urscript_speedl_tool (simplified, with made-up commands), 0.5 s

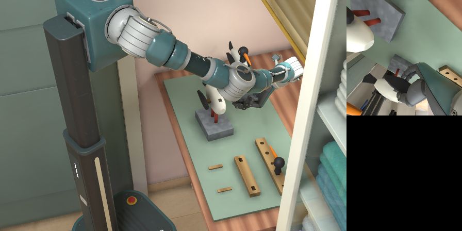R 184 1347 1470, -99 -2 -17, -2 100 -3, 35, tips 15 21 124, 23 72 125, 6 72 125, -10 43 56, -22 42 51. Base. Camera 2290, -2 70 71, 100 3 0

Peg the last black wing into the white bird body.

speedl(in_tool([0.006, 0.000, 0.004, 0.06, 0.01, 0.01]), a=5)
rq_move(201)
set_thumb([0.000, 0.000, 0.000])
set_index([0.000, 0.000, 0.000])
set_middle([0.000, 0.000, 0.000])
set_ring([0.000, 0.000, 0.000])
set_little([0.000, 0.000, 0.000])
set_base([0.000, 0.000, 0.000])
